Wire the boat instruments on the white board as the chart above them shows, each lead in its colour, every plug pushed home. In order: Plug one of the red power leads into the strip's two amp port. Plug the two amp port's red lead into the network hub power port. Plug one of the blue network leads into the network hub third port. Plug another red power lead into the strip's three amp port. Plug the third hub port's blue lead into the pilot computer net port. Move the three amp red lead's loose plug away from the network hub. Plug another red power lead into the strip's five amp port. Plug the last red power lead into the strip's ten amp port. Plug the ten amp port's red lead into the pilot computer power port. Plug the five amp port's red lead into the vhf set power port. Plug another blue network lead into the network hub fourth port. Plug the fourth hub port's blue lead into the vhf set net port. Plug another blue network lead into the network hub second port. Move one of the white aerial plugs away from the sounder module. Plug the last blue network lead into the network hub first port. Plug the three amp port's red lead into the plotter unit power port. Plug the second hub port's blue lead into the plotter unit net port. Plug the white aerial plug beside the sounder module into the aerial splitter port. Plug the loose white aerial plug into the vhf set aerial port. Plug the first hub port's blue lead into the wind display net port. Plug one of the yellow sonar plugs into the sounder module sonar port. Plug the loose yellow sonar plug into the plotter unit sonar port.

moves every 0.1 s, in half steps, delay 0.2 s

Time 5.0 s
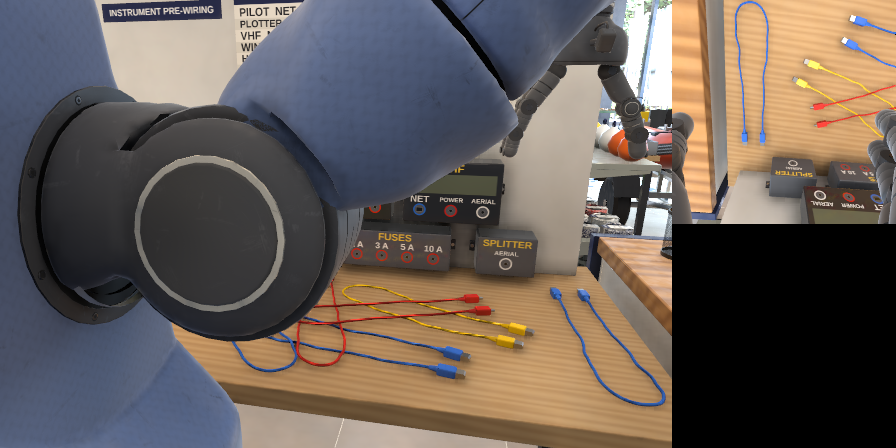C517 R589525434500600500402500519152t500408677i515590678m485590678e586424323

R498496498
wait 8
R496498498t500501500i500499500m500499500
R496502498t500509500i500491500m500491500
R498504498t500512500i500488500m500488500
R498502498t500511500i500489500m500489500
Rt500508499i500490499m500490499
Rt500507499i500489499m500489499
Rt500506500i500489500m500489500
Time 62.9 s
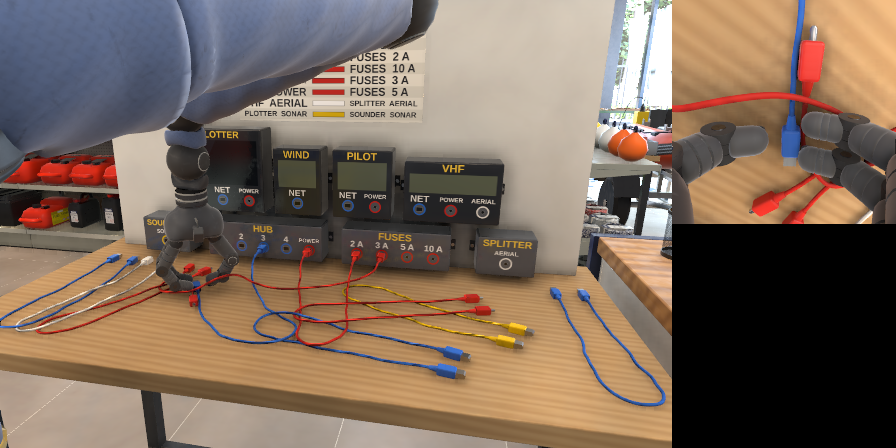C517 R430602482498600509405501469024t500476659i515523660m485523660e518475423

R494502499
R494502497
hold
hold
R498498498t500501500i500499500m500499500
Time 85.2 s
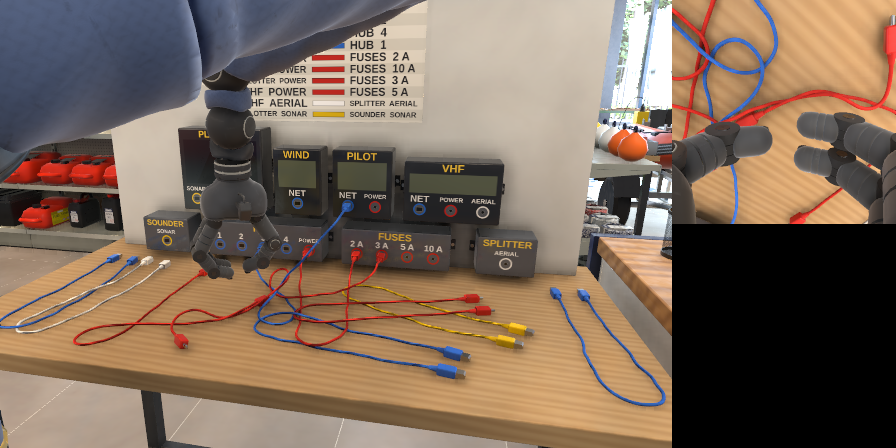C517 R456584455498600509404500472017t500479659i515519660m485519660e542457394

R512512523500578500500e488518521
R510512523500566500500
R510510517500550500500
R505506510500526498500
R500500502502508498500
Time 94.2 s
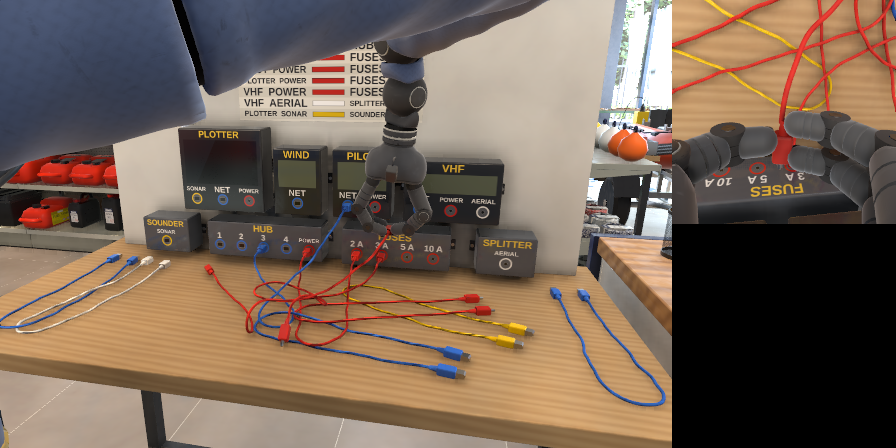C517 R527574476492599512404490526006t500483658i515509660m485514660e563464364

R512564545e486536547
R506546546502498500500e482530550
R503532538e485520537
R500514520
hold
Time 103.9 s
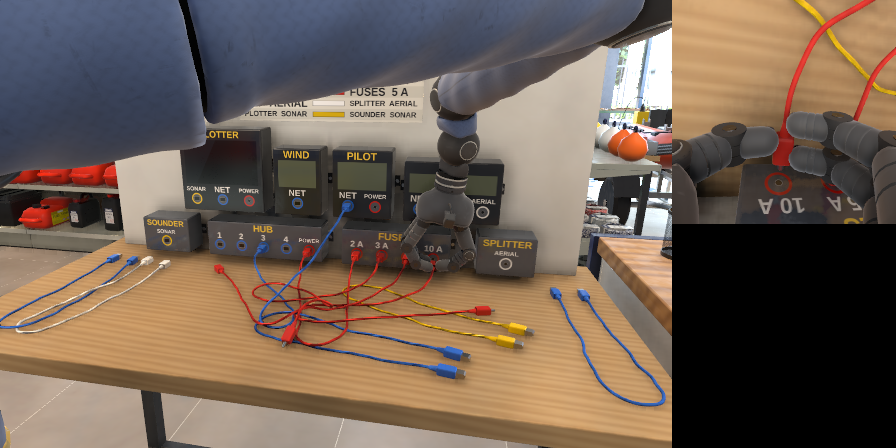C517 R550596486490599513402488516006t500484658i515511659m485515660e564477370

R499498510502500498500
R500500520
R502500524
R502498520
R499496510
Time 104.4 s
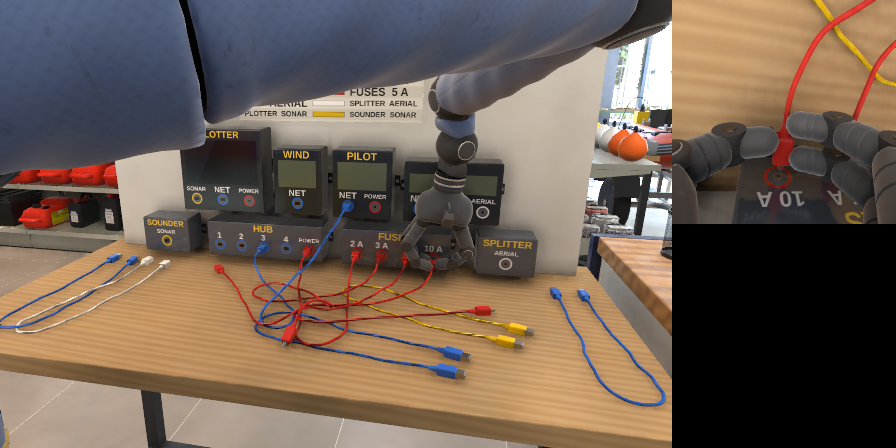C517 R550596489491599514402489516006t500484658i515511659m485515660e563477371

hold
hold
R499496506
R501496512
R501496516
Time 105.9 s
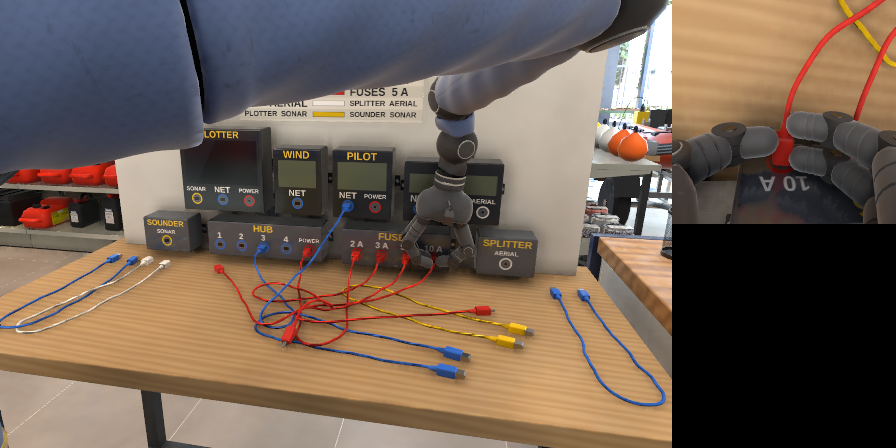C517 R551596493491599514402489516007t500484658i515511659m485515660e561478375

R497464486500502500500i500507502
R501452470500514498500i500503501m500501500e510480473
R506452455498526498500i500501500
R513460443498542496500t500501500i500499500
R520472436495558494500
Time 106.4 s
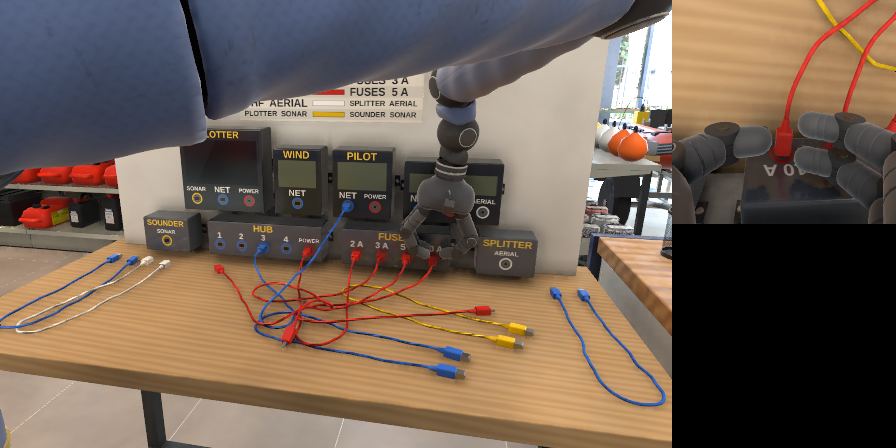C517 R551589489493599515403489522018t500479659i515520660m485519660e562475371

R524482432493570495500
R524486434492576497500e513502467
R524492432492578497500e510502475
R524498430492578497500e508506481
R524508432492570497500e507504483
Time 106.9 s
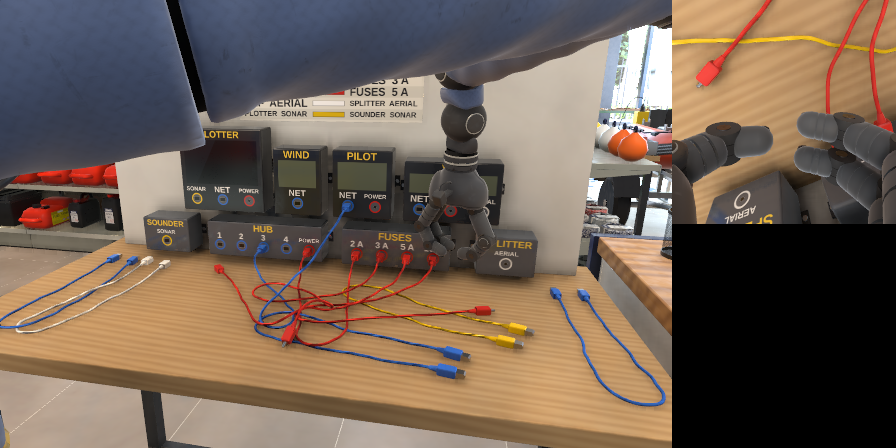C517 R558583472505599512432494573017t500480659i515519660m485519660e568474357

R523514438492560499500e501490490
R518518450494544501500e501494492
R511516463496530500500
R504510478
R499502492498504500500
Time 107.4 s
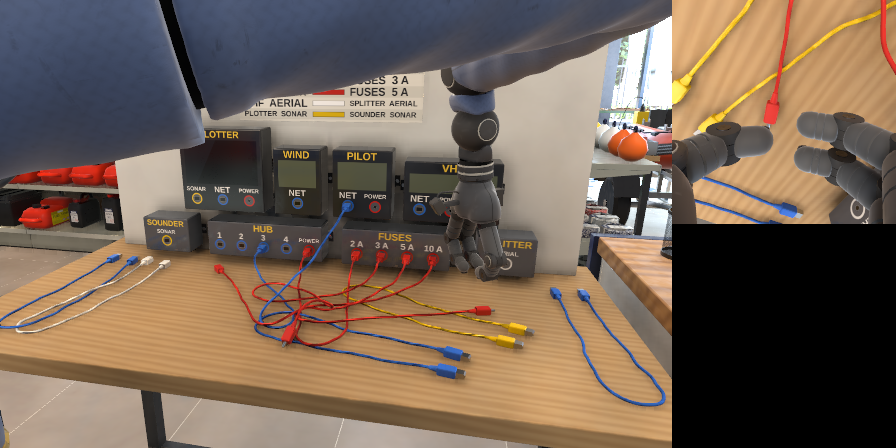C517 R564587456510600502479500598017t500480659i515519660m485519660e570473351

hold
hold
R498518498t500496500i500504500m500503500
R498542496
R498558496i500503500
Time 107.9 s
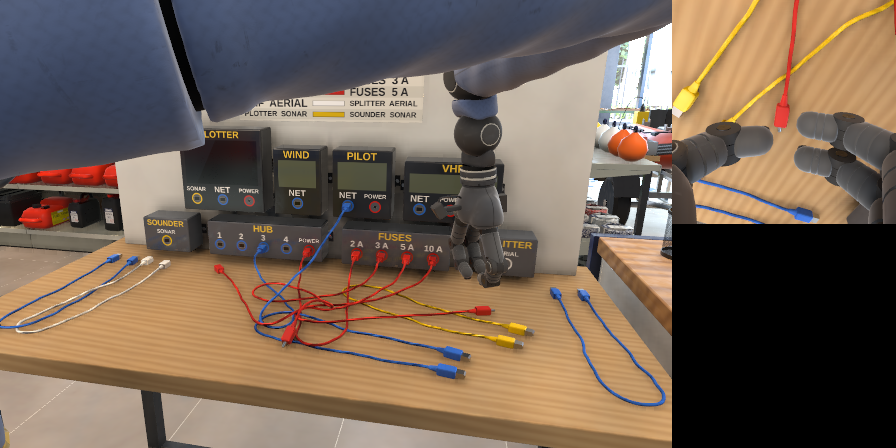C517 R565588454510600501483501599017t500480659i515519660m485519660e570474350

R498556498
R498546498e499518512
R498528498
R496510498
R496502496
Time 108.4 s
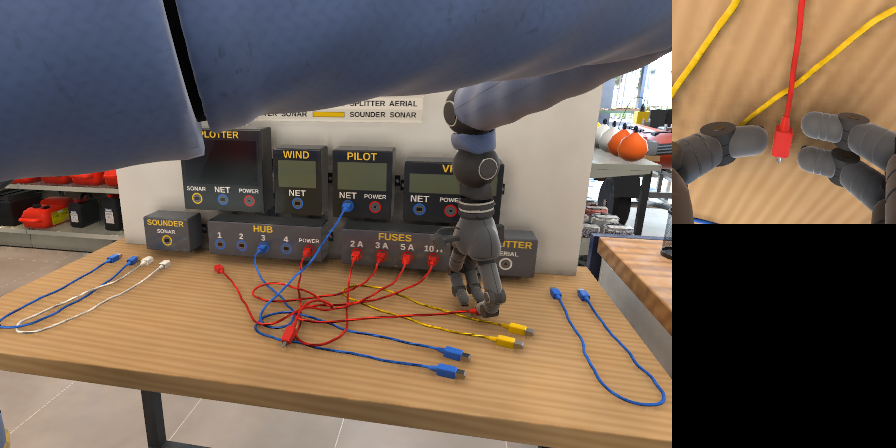C517 R565603454510600500483501599024t500476659i515522660m485522660e571479352

hold
hold
R500498500t500506500i500495500m500496500
Rt500507500m500495500
Ri500495500m500495500
Rt500504500i500495500m500495500
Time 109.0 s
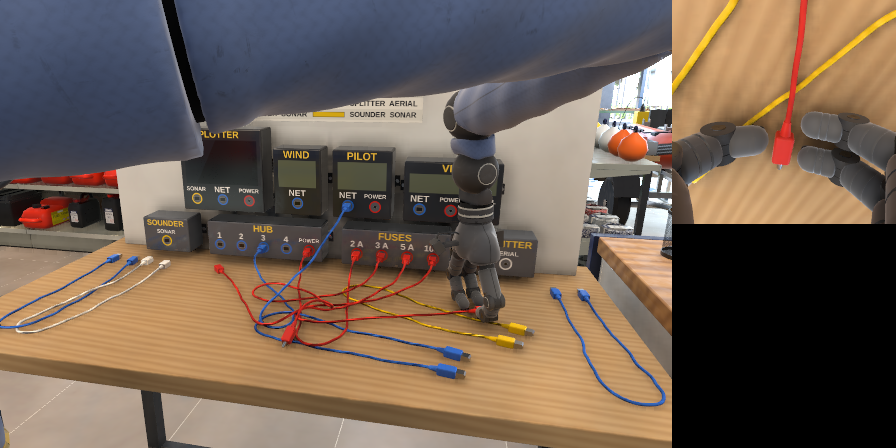C517 R565604454510600501483501599022t500477659i515522660m485522660e571480352

Ri500495500m500495500
Rt500498500i500495500m500500499
Ri500494499m500501499
R498498498t500508495i500493496m500492496
Rt500518489i500488492m500485493
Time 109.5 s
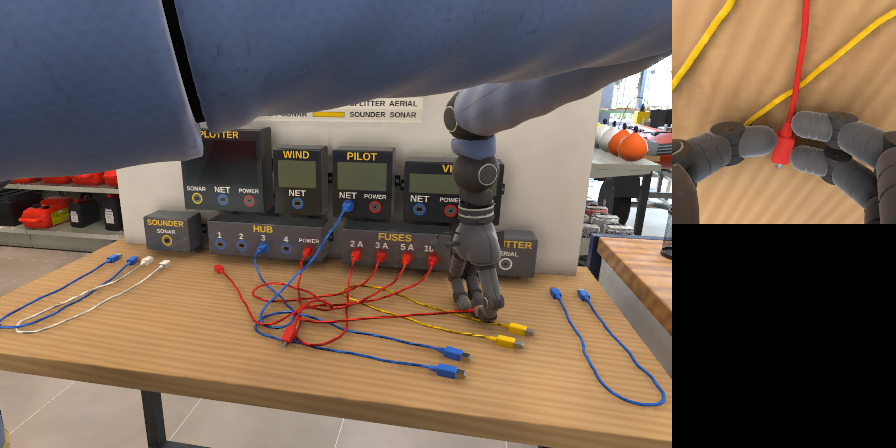C517 R565604454510600501483501599011t500482660i515515661m485516661e571480352

Rt500524484i500483489m500480489
hold
Rm500480490
Rt500523484
hold
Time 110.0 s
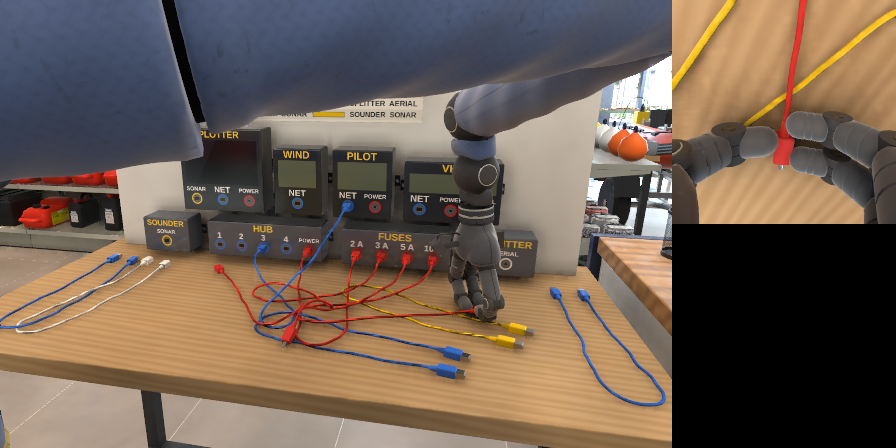C517 R565604454510600501483501599007t500484658i515511659m485515659e571480352

Ri500483490m500479489
hold
R498484500
R498464498
R496440498500494500500
R498424496500486500500
R496406498502476500500e500468480
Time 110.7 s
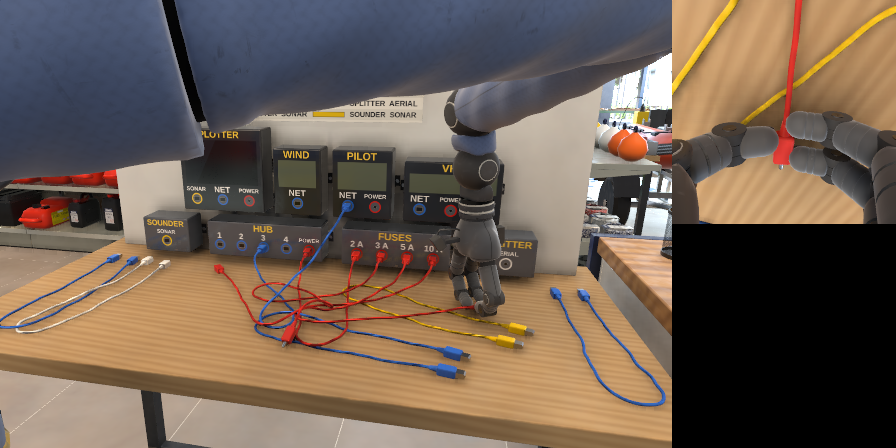C517 R565601454510600501483501599006t500484659i515511659m485515660e571479352

R494394499504466500500e501462470
R479388508504458500500e498462478
R460394520504452502500e493466495
R437414536504448502500e487466515
R418438545504446504500e485470529
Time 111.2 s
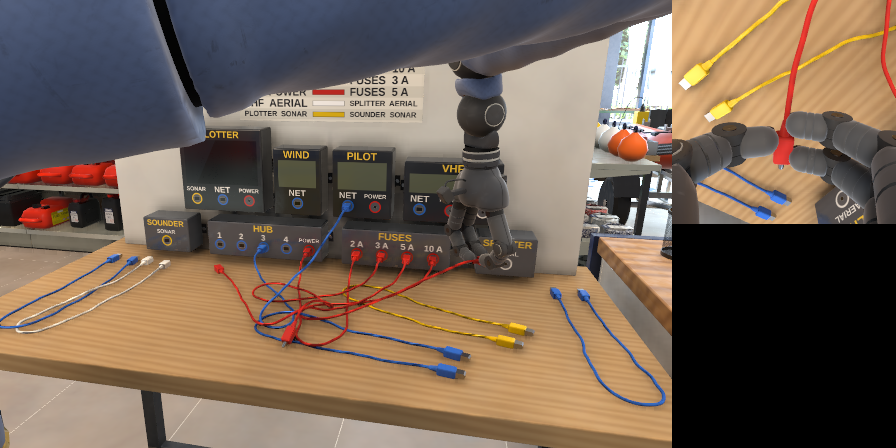C517 R563577454509599506459498591006t500484659i515511659m485515660e571470344

R406462552504444504500e482480544
R400478553504444504500e480486550
R398486555505446506500e477486556
R399486557503448506500e473486563
R405490561503452506500e470492569
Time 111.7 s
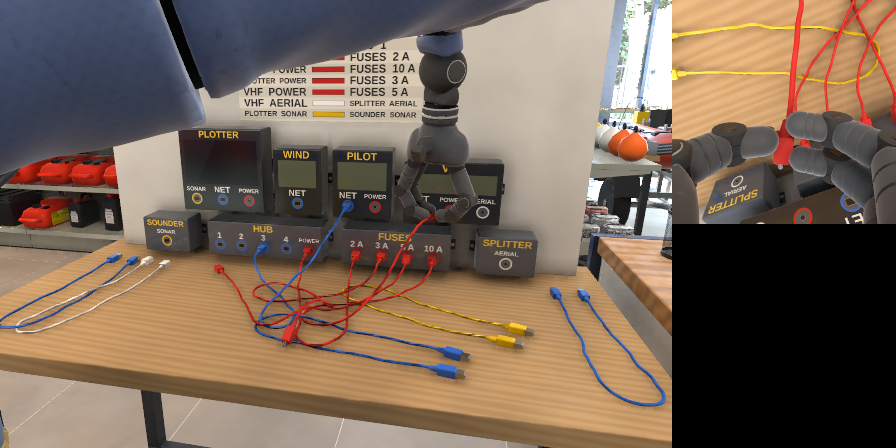C517 R542563467501599513420494560006t500484659i515511659m485515660e567462352

R415496564503460506500e466494571
R437508564502470504500e468500567
R463520561502478504500e471506561
R486526551502486502500e480516548
R500524540e487520535
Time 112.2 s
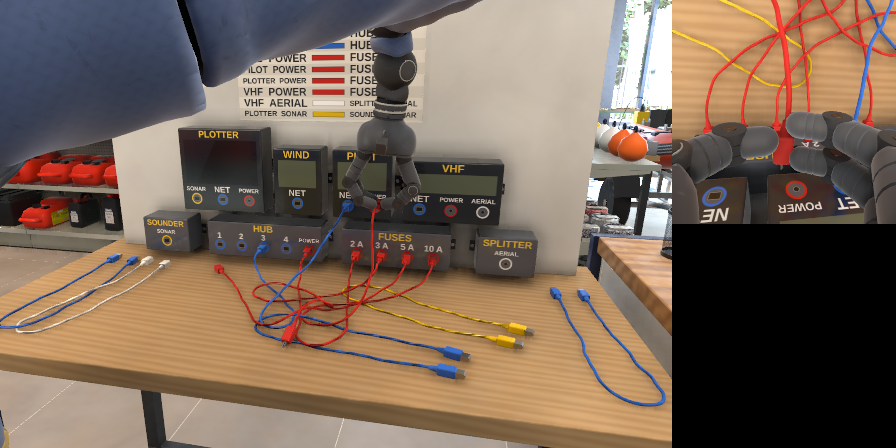C517 R519562484492599513403489524006t500484659i515511659m485515660e558458370

R502516524e494516521
hold
hold
hold
R501498510
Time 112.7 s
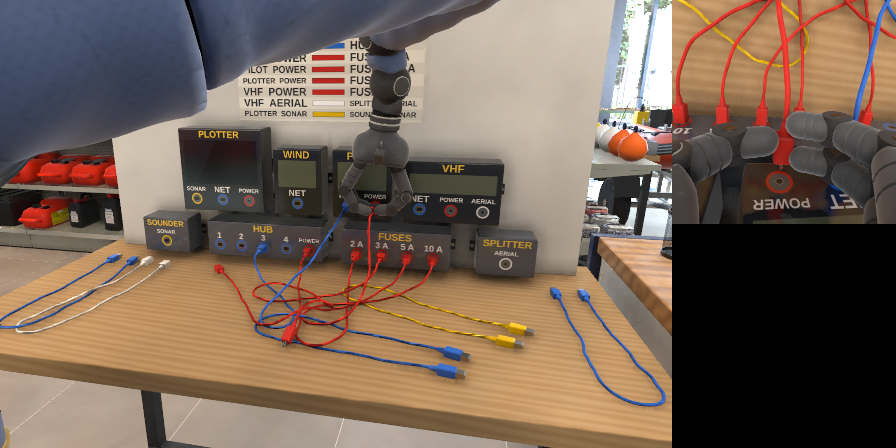C517 R518568494490599512402488518006t500484659i515511659m485515660e554460379

R502502522
R502502524
R502498520
R501494510
hold
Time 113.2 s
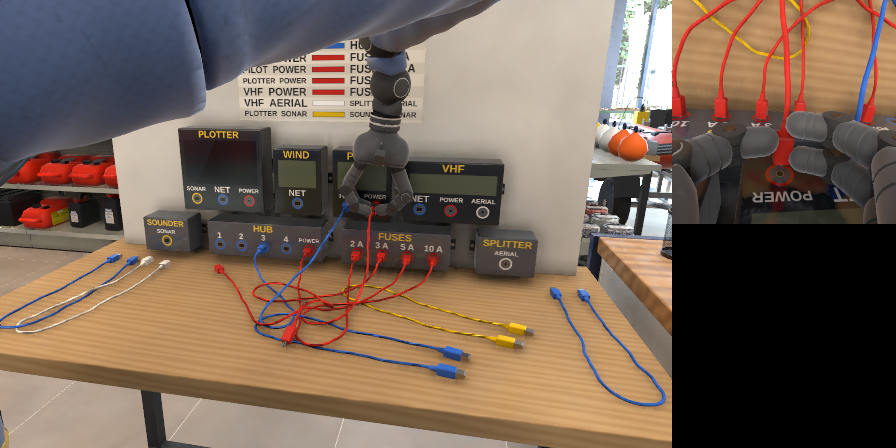C517 R519569497490599512402488518006t500484659i515511659m485515660e553461382

hold
R499498506
R501496512
R501496516
R502498518
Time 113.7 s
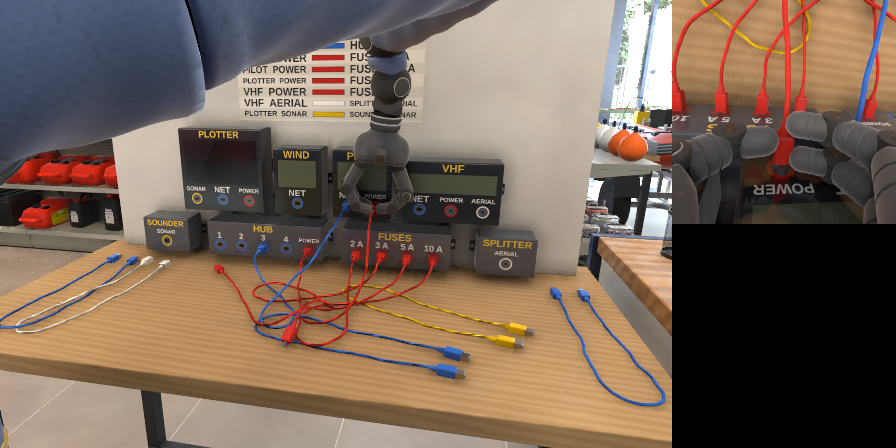C517 R519568498490599513402488518006t500484659i515511659m485515660e552461383

R502498518
R502498518
hold
R501498512
hold
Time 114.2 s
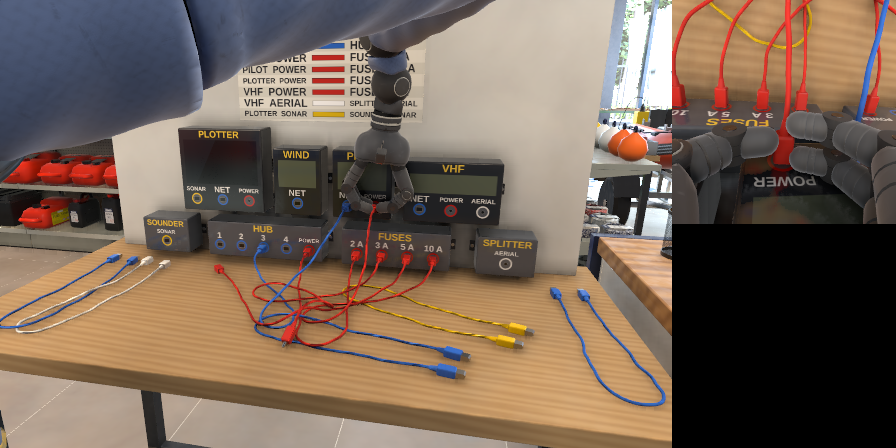C517 R520568500490599513402488518006t500484659i515511659m485515660e551461385

hold
R499498506t500521486i500485491m500481490
R498498500t500512493i500494496m500489495
R498498498t500500498i500504500m500500499
R498494498t500496500i500508501m500504500
R495478494t500495500i500509501
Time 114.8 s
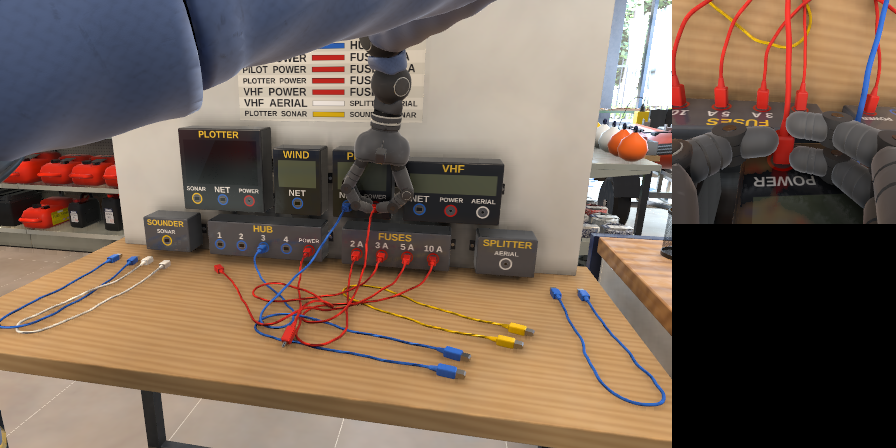C517 R520568500491599513402488518007t500484659i515511659m485515660e551461384

R491460487t500496500i500507501m500503500e499480490
R472448474500496500500t500498500i500503500
R449450466500490498500i500500501m500500501
R421468467498484496500t500501500i500499500m500499500
R397488475498478496500m500499500e480484522
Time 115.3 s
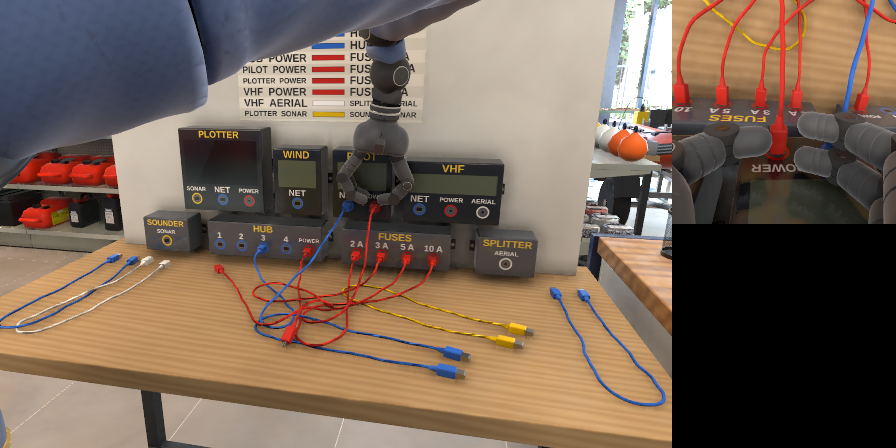C517 R517562498490599513402488517018t500479658i515520660m485520660e552457381

R383500492498472496500e466486543
R380504509500468496500e455488556
R383516518500466496500e448496567
R387532520500464496500e444504571
R391546520500464496500
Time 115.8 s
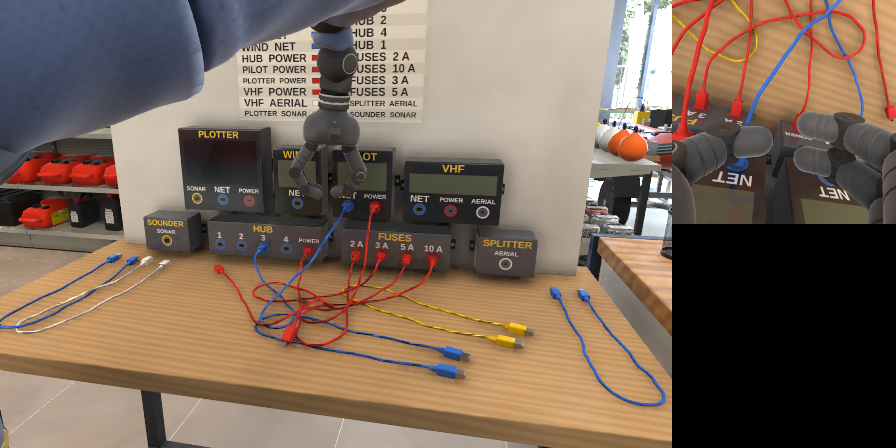C517 R491559494492599511400492495017t500480658i515519660m485519660e545452388

R395552519502464496500
R397554519502464496500
R397554519502466496500e436518568
R399554521504470496500
R407550518504474496500
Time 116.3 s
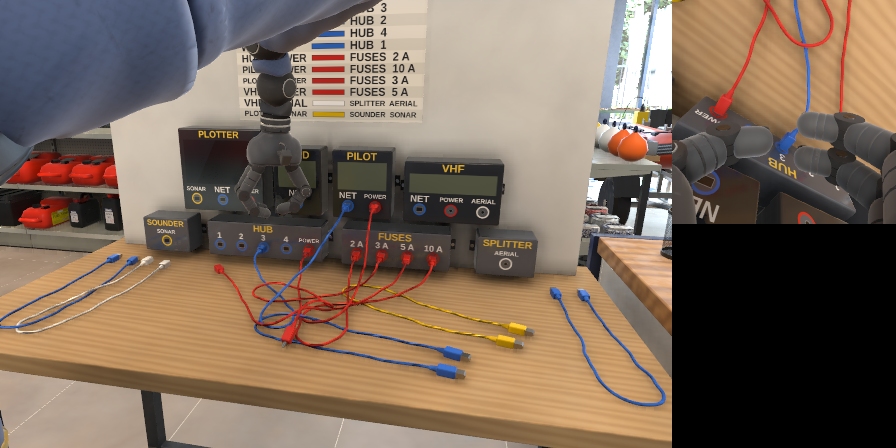C517 R463571500493599508407496463017t500480658i515519660m485519660e529454407

R419544513504480498500
R432538508502484500500
R446530503502488500500e465520531
R456524500502492500500e472512523
R474510498e485510513
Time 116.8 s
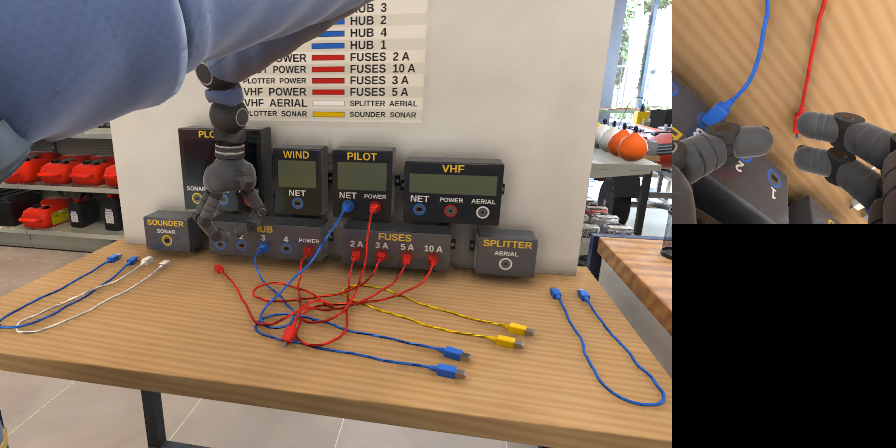C517 R441584505495600508418500443017t500480658i515519660m485519660e514460422

hold
hold
hold
R498520500t500496500i500503500m500503500
R496544502
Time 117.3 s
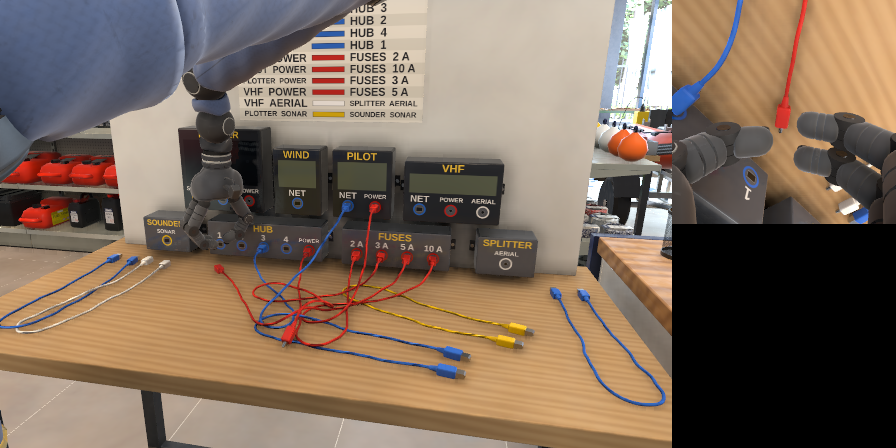C517 R435588505494600508420500440017t500480658i515519660m485519660e510461425

R496560500i500503500m500503500
R498558500
R500546500
R498530498e493518509
R498512498e494506505
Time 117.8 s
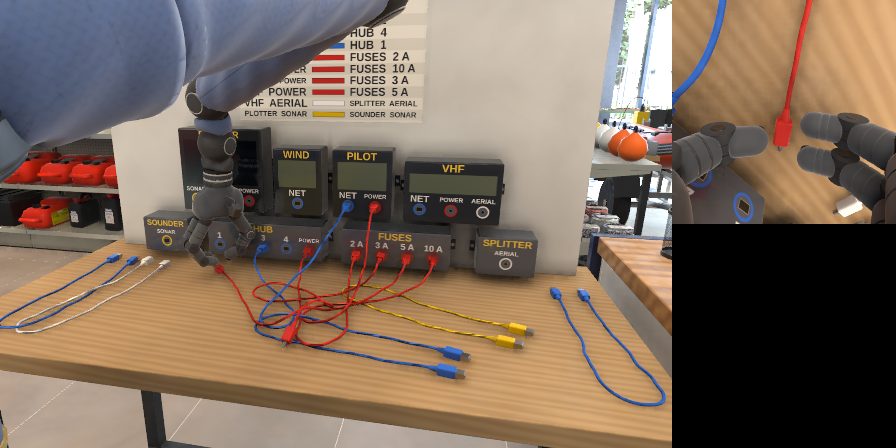C517 R435599506494600508420500440024t500476658i515522660m485522660e509468427

Re500508502
hold
R498498498
hold
R498498498
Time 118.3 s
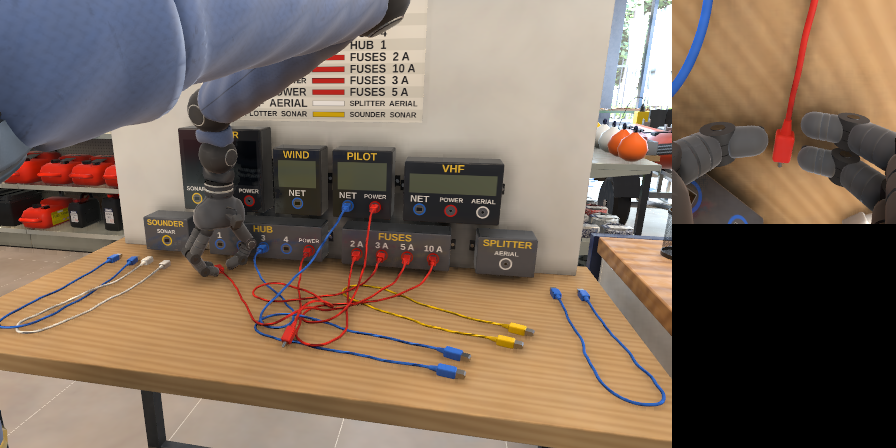C517 R435604506494599508420500440024t500476658i515522660m485522660e509470428

R498498498t500506500i500495500m500495500
R498502498
R498502496t500506500i500495500m500495500
Ri500495500m500495500
R498498498t500502500i500495500m500495500
Rt500497500i500495500m500499500
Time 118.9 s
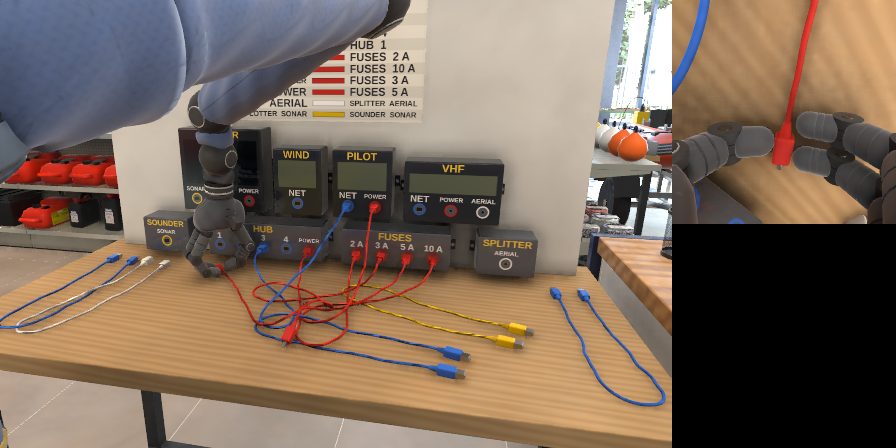C517 R435604505494599508420500440014t500481658i515518660m485518660e509471428

Ri500495500
Ri500495500m500501499
Ri500495500
Ri500495500
Rt500502500i500499499
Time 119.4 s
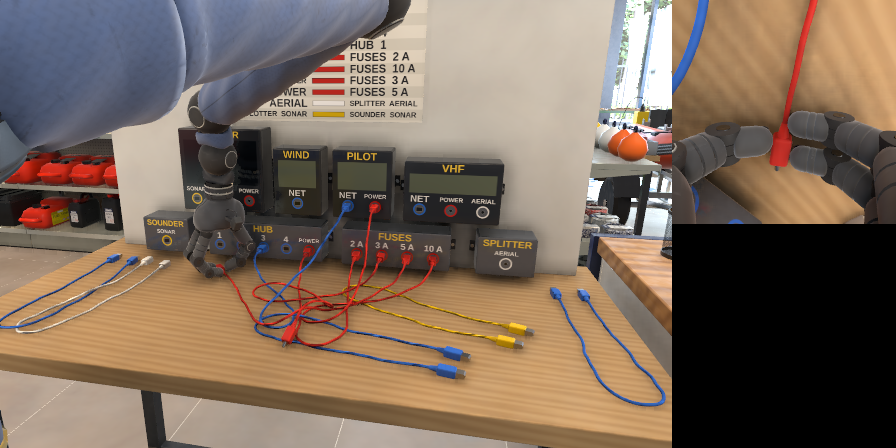C517 R435604505494599508420500440012t500479658i515512660m485516660e509471428

Rt500511496i500494496m500492497
Rt500519490i500487491m500485493
Rt500524485i500482488m500480489
Ri500481488
R498486498
